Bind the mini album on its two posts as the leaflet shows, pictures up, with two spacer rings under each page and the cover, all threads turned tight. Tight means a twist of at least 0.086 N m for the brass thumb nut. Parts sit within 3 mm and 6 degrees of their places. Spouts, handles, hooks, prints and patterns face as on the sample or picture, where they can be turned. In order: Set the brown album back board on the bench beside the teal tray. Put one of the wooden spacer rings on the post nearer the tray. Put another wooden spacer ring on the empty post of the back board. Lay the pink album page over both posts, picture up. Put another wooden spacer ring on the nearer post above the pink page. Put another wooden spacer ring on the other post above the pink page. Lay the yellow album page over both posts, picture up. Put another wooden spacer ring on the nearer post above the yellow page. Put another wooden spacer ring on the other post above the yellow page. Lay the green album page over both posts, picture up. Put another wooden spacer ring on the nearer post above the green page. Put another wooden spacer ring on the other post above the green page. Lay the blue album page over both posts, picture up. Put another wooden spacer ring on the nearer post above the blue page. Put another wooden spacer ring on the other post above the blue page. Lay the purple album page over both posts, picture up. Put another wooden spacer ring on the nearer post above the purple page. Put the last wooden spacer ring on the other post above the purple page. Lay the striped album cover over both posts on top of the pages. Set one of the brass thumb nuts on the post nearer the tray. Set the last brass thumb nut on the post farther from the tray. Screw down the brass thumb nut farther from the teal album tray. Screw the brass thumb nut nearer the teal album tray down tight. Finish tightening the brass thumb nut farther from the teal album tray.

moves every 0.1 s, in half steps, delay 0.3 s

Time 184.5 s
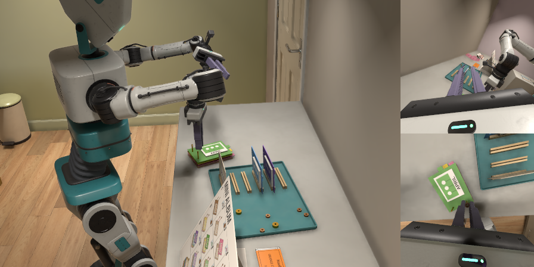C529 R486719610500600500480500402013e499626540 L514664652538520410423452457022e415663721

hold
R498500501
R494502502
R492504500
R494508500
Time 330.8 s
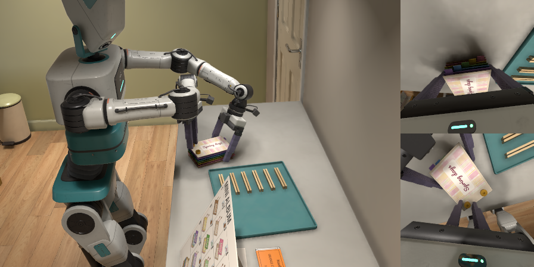C529 R479725624500600500467500406029e479645550 L504737627460590483539500408124e471656677

R500500500500396500500
R500500500500396500500
R500500500499398498500
R500500500499422498500
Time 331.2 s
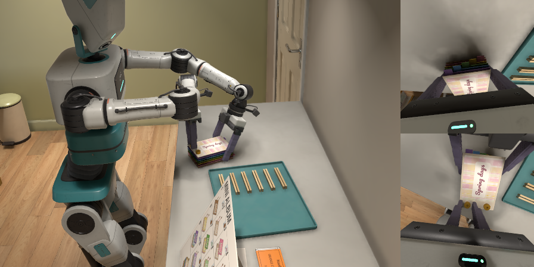C529 R479725624500600500543500410029e479645550 L504737627460590483539500408111e471656678

R500500500500462500500
R502500499500490500500
hold
hold
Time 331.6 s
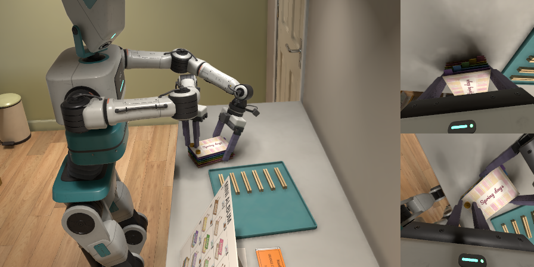C529 R479725624500600500589500454029e479645550 L504737627460590483539500408111e471656677

R500500500500500500471
hold
hold
hold
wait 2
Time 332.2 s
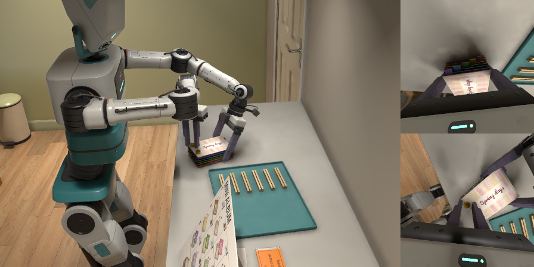C529 R479725624500600500590500456021e479645550 L504737627460590483539500408111e471656677

R500500500500524500500 L500500503500498500500
R500500500500566500500 L499500508500492500500
R500500500500594500500 L498500514500486500500
R500500500500602500500e501492502 L497500515500482500500
R500498500500604500500 L495500517500480500500
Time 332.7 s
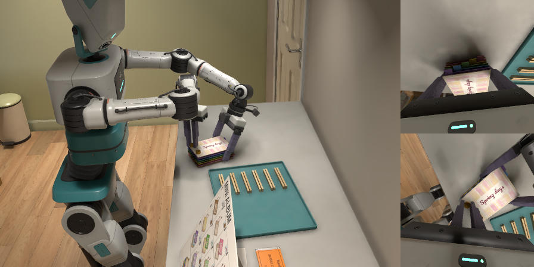C529 R479725624500600500586500449018e479645550 L504737627460590483539500408111e471656678

R500498500500604500500 L495500517500480500500
R500500500500602500500 L495500517500482500500
R500500500500602500500 L496500514500486500500
R500500500500604500500 L496500508500490503500
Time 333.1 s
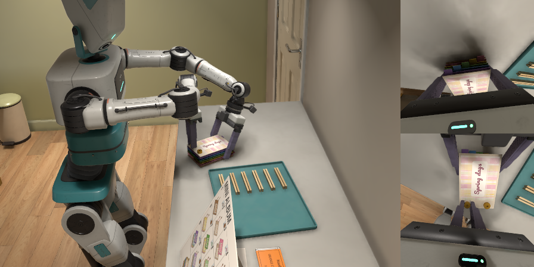C529 R479725624500600500529500404018e479644550 L504737630463590478551500414111e469655685

R501498502500604500500
R500498500500604500500
R500498500500604500500
R500500500500602500500
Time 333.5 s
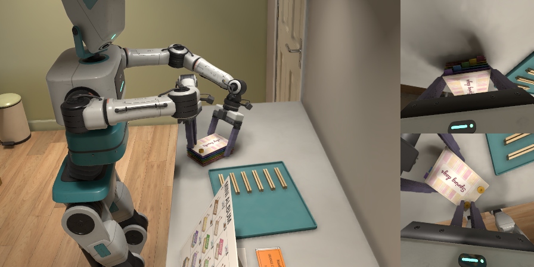C529 R479725624500600500453500412018e479644550 L503737633465590474560500420111e467655691

R500500500500602500500
R500500500500604500500
R502498499500604500500
R502498499500604500500
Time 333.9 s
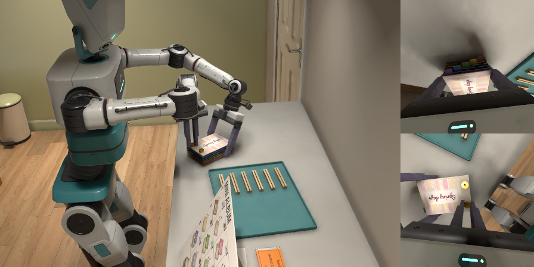C529 R479725624500600500404500471018e479644551 L503737633465590473560500420111e467655691

R500500500499604498500
R501500502499604498500
R501498502500602500500
R500498500502602499500
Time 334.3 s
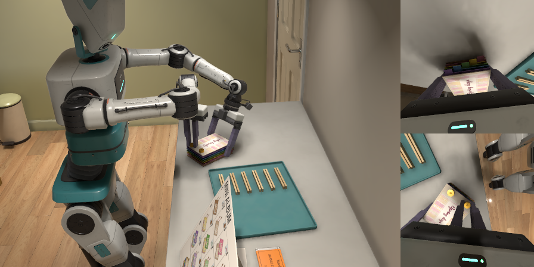C529 R479725624499600500412499547018e479644550 L503737633465590474560500420111e467655691

R500500500499604498500
R500500500500604500500
R500498500500604500500
R502498499500604500500
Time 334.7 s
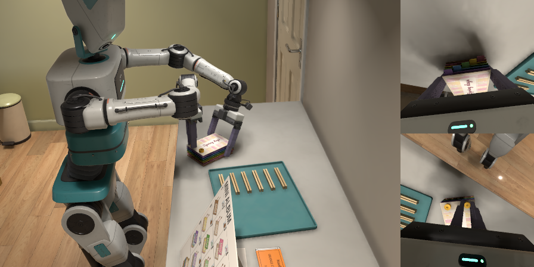C529 R479725624500600500471500596018e479644550 L503737633465590474560500420111e467655691

R500498500500604500500
R500500500500604500500
R500500500500602500500
R500500500500580500500
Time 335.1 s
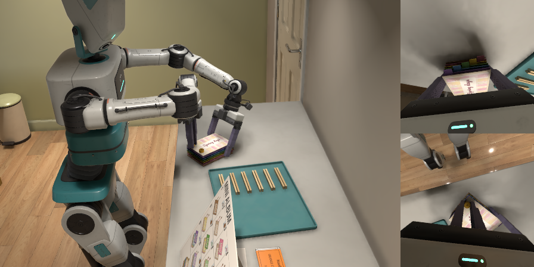C529 R479725624500600500547500588018e479644550 L503737633465590474560500420111e467655691

R500500500500538500500
hold
hold
R500498500500500500511
